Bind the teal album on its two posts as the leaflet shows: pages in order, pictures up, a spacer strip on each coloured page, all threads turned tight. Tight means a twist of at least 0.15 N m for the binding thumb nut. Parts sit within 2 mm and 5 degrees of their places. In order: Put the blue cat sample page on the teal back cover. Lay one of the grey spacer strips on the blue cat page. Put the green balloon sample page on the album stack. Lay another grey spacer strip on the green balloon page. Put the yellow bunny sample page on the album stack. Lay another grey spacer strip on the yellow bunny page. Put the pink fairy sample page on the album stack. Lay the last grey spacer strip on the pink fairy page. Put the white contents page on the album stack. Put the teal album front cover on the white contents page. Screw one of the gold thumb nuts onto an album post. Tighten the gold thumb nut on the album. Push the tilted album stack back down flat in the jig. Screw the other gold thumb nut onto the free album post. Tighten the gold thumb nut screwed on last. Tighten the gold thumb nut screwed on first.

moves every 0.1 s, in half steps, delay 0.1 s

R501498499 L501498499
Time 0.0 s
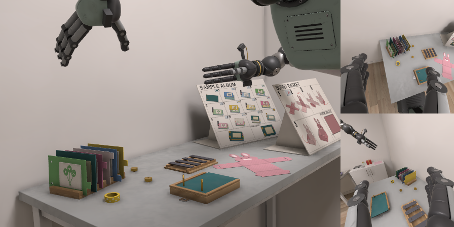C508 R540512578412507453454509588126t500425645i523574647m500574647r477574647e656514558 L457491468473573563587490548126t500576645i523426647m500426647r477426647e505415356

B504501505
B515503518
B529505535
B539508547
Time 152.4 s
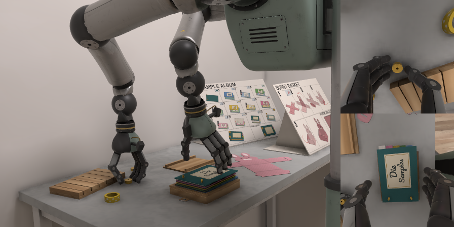C508 R519570514514596523574505433114t500433645i523564646m500565647r477564646e522460554 L462589536501600500415500447027t500524645i523478646m500479647r477479647e456478473

R487470589501470513500t500508500i500489500m500489500r500489500e542440565 Lt500495500i500505500m500505500r500505500
R484482608500464514500t500507499i500489500m500489500r500489500e559456584 L503496500t500496498i500502499m500503499r500502499
R482488618498462515500t500506499i500489500m500489500r500489500e576462593 L501486501t500485494i500507498m500508497r500507498
R480488620499462517500t500507499i500488500m500489500r500488500e590472596 L501472501t500476489i500511496m500513495r500511496
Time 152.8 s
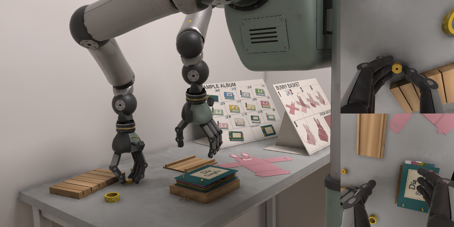C508 R515564538496597525589515456089t500443645i523549646m500550646r477550646e535445571 L462588536500600500415500447019t500518644i523484646m500481647r477484646e455477473

R479488618501460518500t500508500i500488500m500488500r500488500e607488600 L501454499t500476488i500512496m500516494r500511496
R479488615501460516500t500509500i500488500m500488500r500488500e620496596 L502440496t500480490i500510496m500521492r500509496
R482490607501464516500t500510500i500488500m500488500r500488500e633518589 L503446497t500487494i500505499m500525491r500504499
R484490591500470514500t500510500i500495500m500494500r500495500e636542578 L503464497t500492498i500500501m500521494r500500501
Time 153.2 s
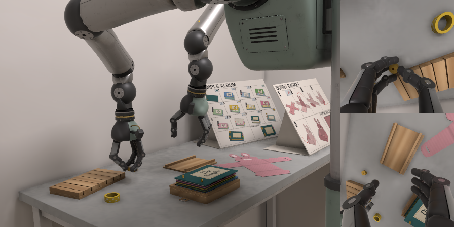C508 R510562561480596522595525480070t500450645i523537646m500538647r477537646e553443587 L462578536500600500415500447017t500509641i523496642m500475648r477495642e453472471

R489494565501478510500t500510500i500495500m500495500r500495500e607548553 L501484499t500495499i500497502m500520494r500498502
R493496539501486507500t500510500i500497500m500496500r500497500e568538529 L500494497t500496500i500496502m500518495r500497502
R497498514t500511500 Lt500498500i500495502m500516496r500496502
R499496501501498501500t500503500i500498500r500498500 L499498496t500499500i500495502m500513496r500495502
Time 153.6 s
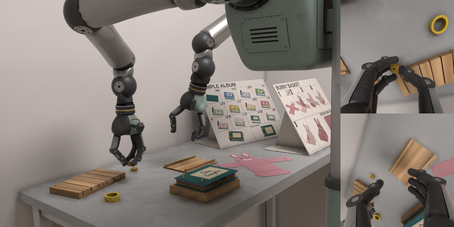C508 R508561574471594518595531493051t500462645i523531646m500531647r477531647e577452600 L463575536500600500415500447018t500513644i523493644m500477648r477493644e452470471

Rt500511498i500493499m500492499r500492499 Lt500500499i500495502m500511497r500494502
Rt500502500i500499500m500499500r500499500 Lt500500499i500495501
Rt500502500i500499500m500499500r500499500 Lt500500499i500496501m500508498r500496501
Rt500500501i500503501m500503501r500503501 Lt500499500
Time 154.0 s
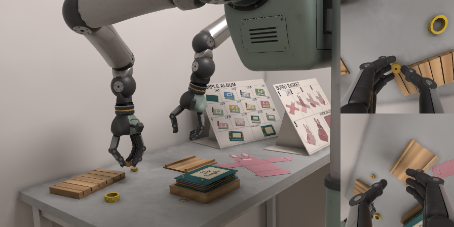C508 R508561574470594519595531494043t500467645i523528646m500528646r477528646e578452600 L463575536500600500415500447020t500517645i523487646m500480647r477487646e452470471

R494500497499498499500m500502500r500502500 L506496495500496500500t500495499i500501500m500509497r500500499
R482502495499494496500t500501500 L513490491500492500500t500490497i500503499m500510497r500503499
R459506492497488491500 L526480481500482500500t500488496m500510497
R435512489495480486500 L543470470501468501500t500489496i500503499m500511496
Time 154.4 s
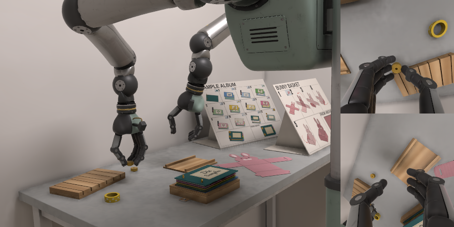C508 R505561574472595517596529497044t500468645i523530647m500530647r477530646e576452599 L465574535500600500418500443019t500517645i523488645m500481647r477488645e452470470

R413516486495472480500 L561470454501458501500t500492497i500501500m500510497e485490475
R396520485494468476500 L577476442500452500500t500495498m500510497r500499500e488478481
R389520483491468476500 L581482435500448500500t500497499i500498501m500509497r500498501e491486484
R390520485492468477500 L584484435500448500500t500499500e495486491
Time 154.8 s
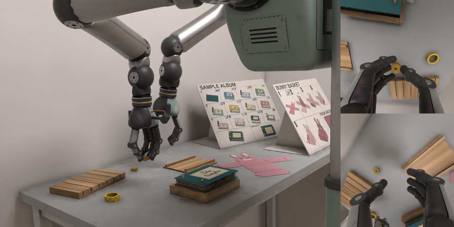C508 R482566571487599506597512520044t500468645i523530647m500530646r477530646e550455587 L481568523499600500445500417019t500516645i523489645m500480648r477489645e449466465

R403526487494470479500e385528397 L583486436500450497500i500497501m500508498r500498501e500486497
R424538489495476486500e406548402 L584486435500448497500e501484507
R446542492497484491500e433566420 L587488432500446500500m500507498e505488514
R475538496499492496500e466558446 L589486434500446500500m500506498r500499500e513480529
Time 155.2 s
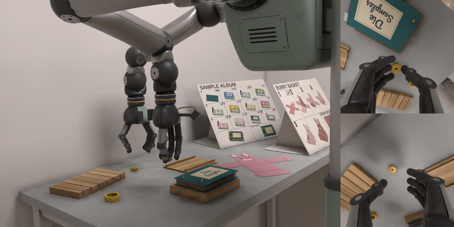C508 R465573569499600500593501536044t500468645i523530647m500530646r477530646e533460571 L497565510500600501476501403019t500518645i523487646m500481647r477487646e448464465

R496526501e487538477 L581498438499452499500t500498499i500499500e519490529
Re497520494 L560520455499464499500r500499500e515518525
R503502500 L541536470499476499500
L517534486t500495498m500506498
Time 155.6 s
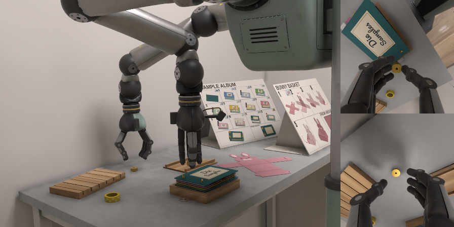C508 R463578569500600500592500538044t500468645i523530647m500530646r477530646e529469564 L513568498500600500509500400020t500518645i523486646m500481647r477486646e453465472

R501500499 L504524496t500493498i500502500m500507498r500501500
Lt500491497i500503499m500508498r500502499
Lm500509498r500503499
Lm500508498r500502500
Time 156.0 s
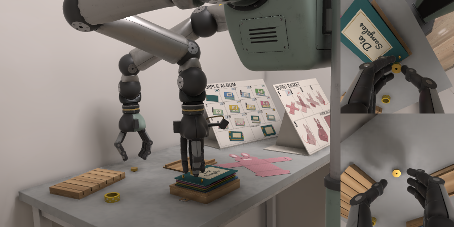C508 R463578569500600500592500538044t500468645i523530647m500530646r477530646e529469564 L513572498500600500510500400019t500517645i523488645m500480648r477487645e453468472

Lt500495498i500499500r500500501
Lt500497499m500508498
Lt500498500i500498501m500507498r500498501
Lt500499500r500498500
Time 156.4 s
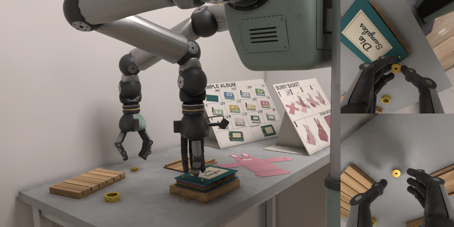C508 R463578569500600500592500538044t500468645i523530647m500530646r477530646e529469564 L513572498500600500510500400019t500517645i523488646m500480648r477487646e453468472

Lm500506498
Li500499500
Lt500498499i500499500r500499500
Lm500505499
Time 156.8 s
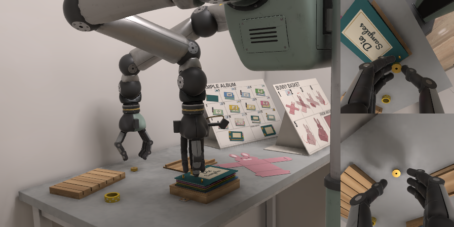C508 R463578569500600500592500538044t500468645i523530647m500530646r477530646e529469564 L513572498500600500510500400020t500518646i523487646m500481648r477486646e453468472

hold
Lt500496498m500506498
L504500499501498501500t500495498i500501500m500507498r500501500
L509502497501492501500t500494498
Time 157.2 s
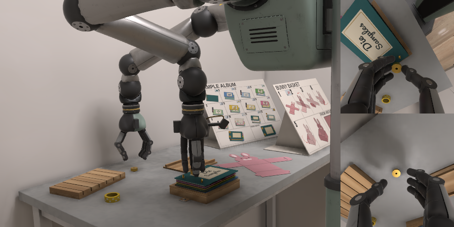C508 R463578569500600500592500538044t500468645i523530647m500530646r477530646e529469564 L513572498500600500510500401019t500518645i523486646m500481648r477485646e453468472

L516504496500486500500t500493498i500502500m500508498r500502500
L520504495500484500500i500502499r500502499
L519504494500484500500t500494498
L514502495500486500500t500496499i500499500m500507498r500500499
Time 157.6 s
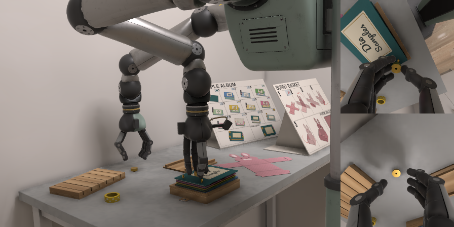C508 R463578569500600500592500538044t500468645i523530647m500530646r477530646e529469564 L516573497500600500521500402019t500517645i523488645m500480648r477488646e455471474

L511502498500492500500t500497499r500499500
L507504499r500498501
L503504497t500498499
Lt500497499
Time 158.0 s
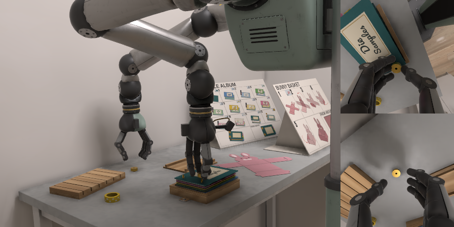C508 R463578569500600500592500538044t500468645i523530647m500530646r477530646e529469564 L518574496500600500525500403019t500517645i523487646m500480648r477486646e455472475

hold
Lt500496499
Lm500507497r500501500
hold
Lm500507498
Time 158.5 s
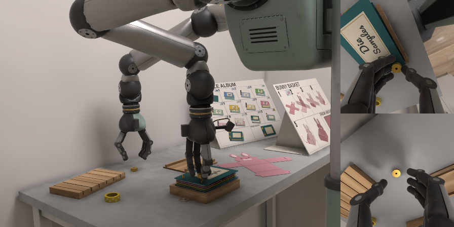C508 R463578569500600500592500538044t500468645i523530647m500530646r477530646e529469564 L518574496500600500525500403019t500518645i523487646m500481648r477486646e455472475

hold
hold
hold
L501500499
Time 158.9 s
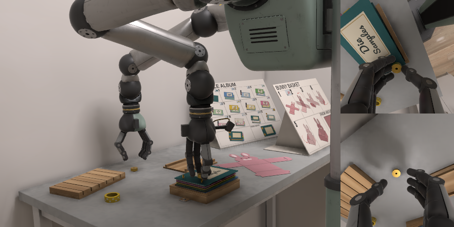C508 R463578569500600500592500538044t500468645i523530647m500530646r477530646e529469564 L518574496500600500525500403019t500518645i523487646m500481648r477487646e455472475

L501502499m500506498r500499500
L501504499t500497499
L503504500
L503504500500498500500
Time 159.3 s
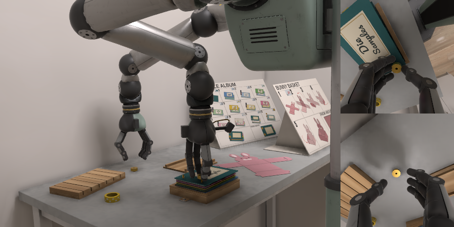C508 R463578569500600500592500538044t500468645i523530647m500530646r477530646e529469564 L518575496500600500525500403019t500518645i523487646m500481647r477486646e455473475

L501506499t500496499m500507498
L501508499
Lt500495499r500501500
hold
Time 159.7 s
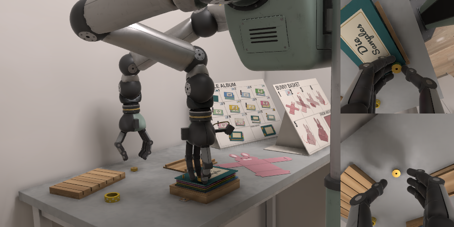C508 R463578569500600500592500538044t500468645i523530647m500530646r477530646e529469564 L517576496500600500526500403019t500518645i523487646m500481647r477486646e455474474

hold
Lt500496499m500506498
L501500499500508500500t500497499r500499500
L501500499500548500500t500498499i500499500m500505498e500488503
L499500499500590500500m500505499r500498500
L499500499500610500500e503474509
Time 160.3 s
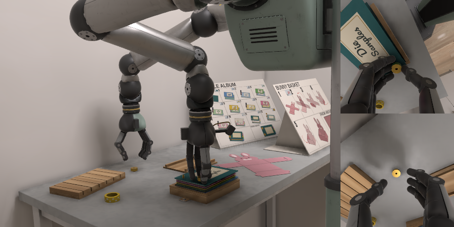C508 R463578569500600500592500538044t500468645i523530647m500530646r477530646e529469564 L517576496500600500501500400020t500518646i523486646m500481647r477486646e456472475

L499500499499614501500t500496498m500506498r500501500
L500500500499614501500t500493498i500502500m500508498
L500500500500612500500t500492497r500503499
L499500501500612500500i500503499m500509497e507474510
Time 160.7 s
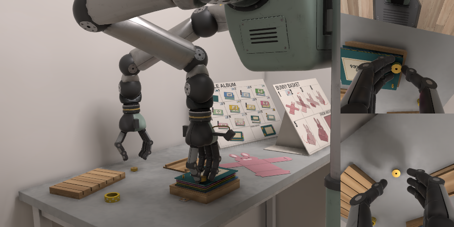C508 R463578569500600500592500538044t500468645i523530647m500530646r477530646e529469564 L517576496500600500432500427019t500518645i523486646m500481647r477486646e457468478

L500500500500612500500
L501500501499612501500t500494498i500501500m500508498
L501500501499612501500e512474516
L501498501500614500500
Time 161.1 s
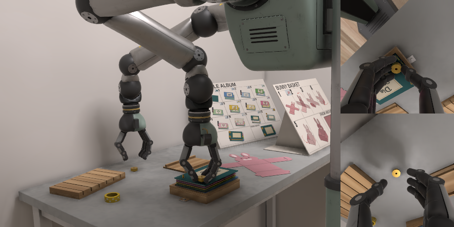C508 R463578569500600500592500538044t500468645i523530647m500530646r477530646e529469564 L517576497500600500401500513019t500517645i523489645m500480647r477488645e459461481

L503498500500614500500t500495498i500499500
L503500500499612501500m500508498r500499501e514476515
L503500500499614501500t500496499
L503500500500614500500
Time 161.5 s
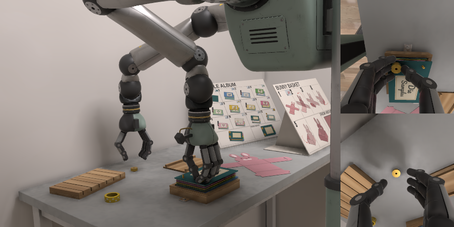C508 R463578569500600500592500538044t500468645i523530647m500530646r477530646e529469564 L517576497500600500446500584019t500517645i523488646m500480647r477487646e463456485

L503498500500612500500
L504498499500610500500e501496501
L504500499499614501500m500507498
L503500497500614500500t500496499i500499500e499504499
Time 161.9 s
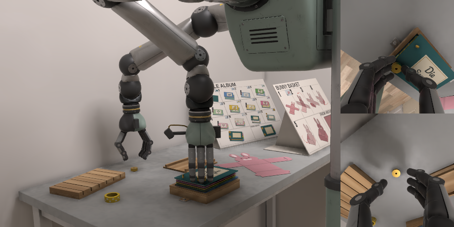C508 R463578569500600500592500538044t500468645i523530647m500530646r477530646e529469564 L518576497500600500528500596019t500517645i523488646m500481647r477487646e465453487

L503500497500612500500t500497499r500499500e497502497
L503500497500612500500m500506498
L503500497500614500500e497502497
L503500497500614500500t500496499e496508496
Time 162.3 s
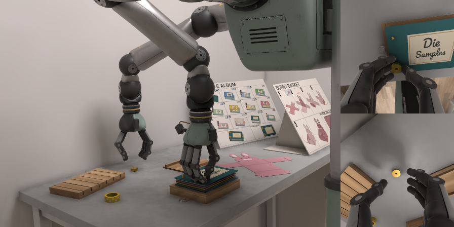C508 R463578569500600500592500538044t500468645i523530647m500530646r477530646e529469564 L518576497500600500591500541020t500518645i523487646m500481647r477486646e465453487

L502500496500612500500t500495498m500508498r500501499e499498499
L502498496499612501500i500501500e497506497
L500500497499614501500
L500500497499614499500t500494498m500509498r500501500
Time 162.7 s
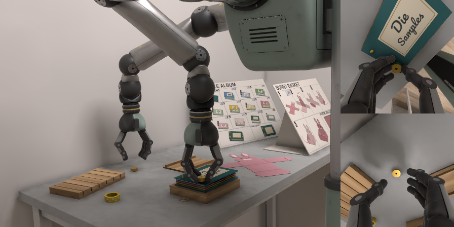C508 R463578569500600500592500538044t500468645i523530647m500530646r477530646e529469565 L518576497500600500591500458019t500517645i523487646m500480647r477487645e465453487

L500498497500604500500t500493498i500501500m500509497
L500500497500566500500
Lt500494498
Lt500495498m500508498
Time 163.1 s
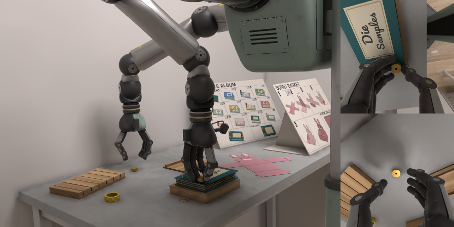C508 R463578569500600500592500538044t500468645i523530647m500530646r477530646e529469565 L518576496500600500551500414019t500517645i523488646m500480647r477488646e467451488

L501498499500500500500t500496499i500499500r500499500
Lt500497499m500506499
L500500500500496500500t500499500i500499500m500502500r500499500
L501500501500492500500t500500499m500500499
L501500501500494500500t500501500m500499500
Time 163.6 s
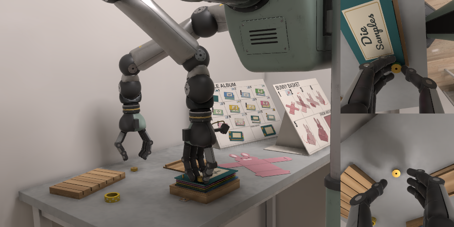C508 R463578569500600500592500538044t500468645i523530647m500530646r477530646e529469565 L518576496500600500551500414020t500518645i523487646m500480648r477487646e466451488

L500500500500490500500i500499500m500499500r500499500
L500498500500456500500t500501500m500498500
L501498501500418500500t500503500i500496500m500497500r500496500
L501500499501398501500t500507499i500492500m500494499r500492500e488518490
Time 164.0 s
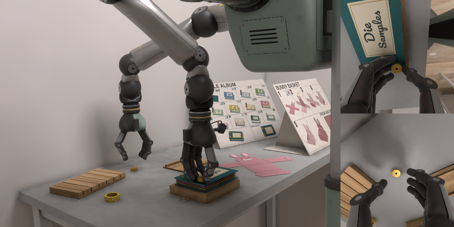C508 R463578569500600500592500538044t500468645i523530647m500530646r477530646e529469565 L517576497500600500571500429023t500519645i523487646m500479647r477486646e465453486

L501500499501390501500i500492501m500497500r500492501
L503498500500388500500i500494501m500499500
L501498499500386500500t500501500i500496501m500502500r500497501
L501500499501388501500
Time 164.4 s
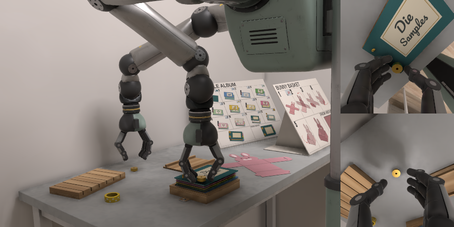C508 R463578569500600500592500538044t500468645i523530647m500530646r477530646e529469565 L517576497500600500600500506033t500525644i523479646m500475647r477479646e461458483

L503500497501388501500r500499500
L503498497500388500500e485522484
L501498499500388500500
L501500499501388501500
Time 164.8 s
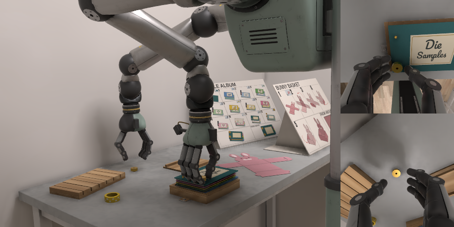C508 R463578569500600500592500538044t500468645i523530647m500530646r477530646e529469565 L517576497500600499561500580031t500525645i523477647m500477647r477478647e458463480

L501500499501388501500e489522485
L501500499501386501500
L503498500501388501500
L504500499500388500500e491520487
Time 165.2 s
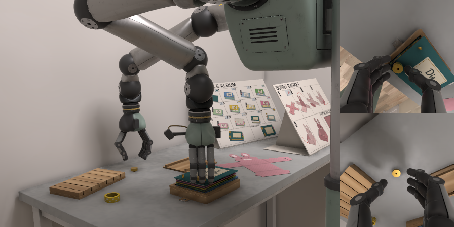C508 R463578569500600500592500538044t500468645i523530647m500530646r477530646e529469564 L517576497500600500490500600031t500525645i523477647m500477647r477477647e457467478

L501498499501388499500
L501498499501386501500
L501500499501388501500
L503500500500388500500e495518488
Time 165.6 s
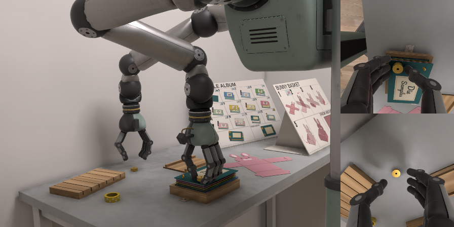C508 R463578569500600500592500538044t500468645i523530647m500530646r477530646e529469564 L517576497500600500412500548031t500525645i523477647m500477647r477477647e456474475

L503498500500386500500
L501498499500388500500e500494500
L501500499501388501500e496490501
L501498499501388501500
